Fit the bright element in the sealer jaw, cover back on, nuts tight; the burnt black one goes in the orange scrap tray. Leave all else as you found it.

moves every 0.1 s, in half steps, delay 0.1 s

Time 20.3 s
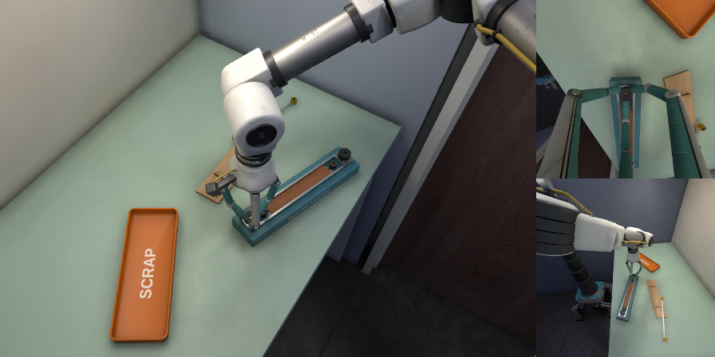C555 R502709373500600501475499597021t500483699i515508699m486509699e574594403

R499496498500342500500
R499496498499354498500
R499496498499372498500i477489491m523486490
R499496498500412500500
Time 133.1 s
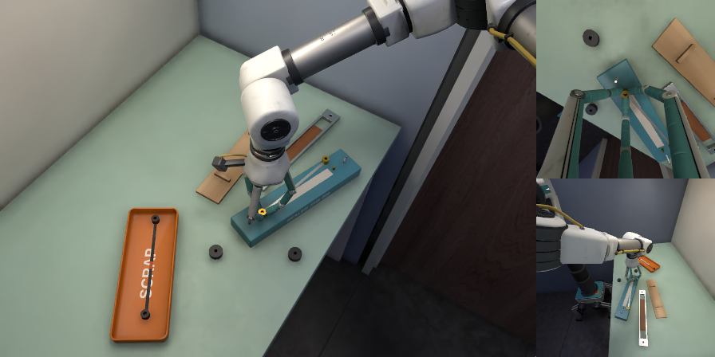C555 R508712378500600500538500592010t500488698i510505698m491505699e582598404

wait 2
R501498497500498500500t500508498i492494497m508493497
Rt500499500i500500501m500500501
Ri501500500m499500500
R501498497t500499500i501501500m499501500
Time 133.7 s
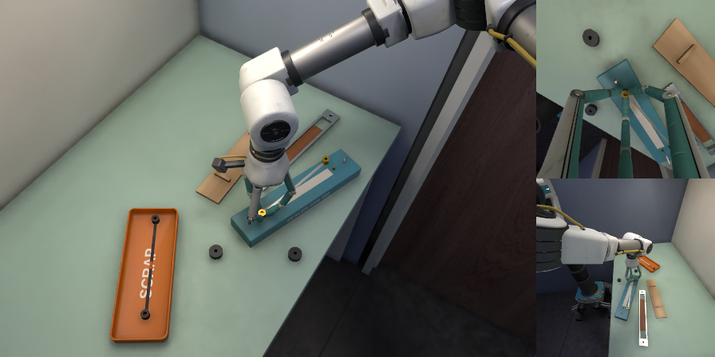C555 R508712378500600500538500593012t500487699i511506699m490506699e582598404

Rt500498500i501501499m498501499
R501492497t500497500i502501500
R501470497t500493500i506503500m493504500
R505444503503498503500
R528432520511496509500i504503501
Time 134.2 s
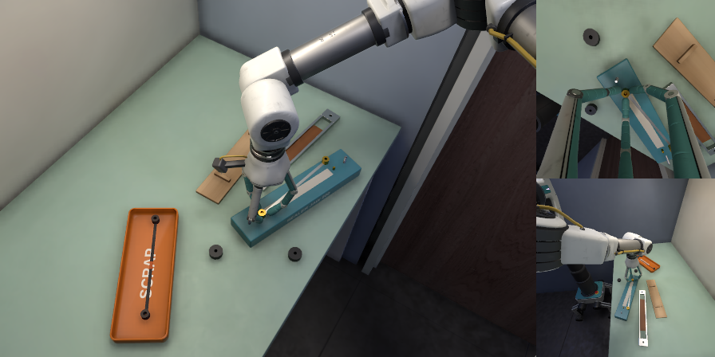C555 R508711378500600500537500593020t500482699i514508699m487508699e582598404

R557434544520492516500t500499501
R587448572529488522500m499501500
R606464591529484522500
R615482603519482513500
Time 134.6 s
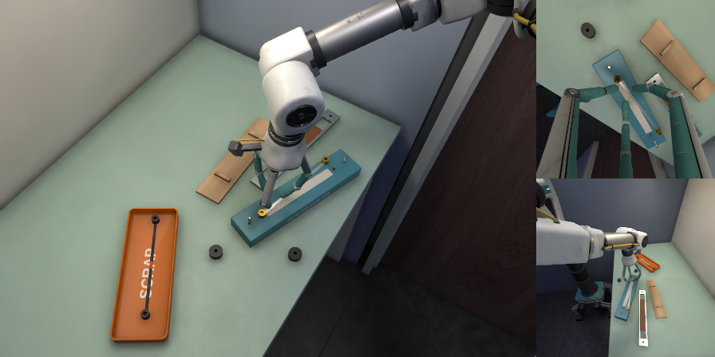C555 R514702384493599508534495594030t500478700i518511700m482511699e595592406

R615494609504480501500
R604504609489482487500
R593508602480484477500
R572508581478486478500e530496494
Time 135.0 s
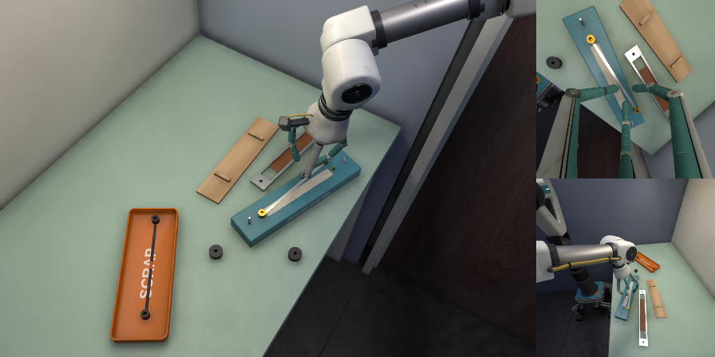C555 R531700402488599513525491596030t500478700i518511700m481511699e619591405

R554506560481490481500
R533502535487494487500
R518500517
R508498504497498497500
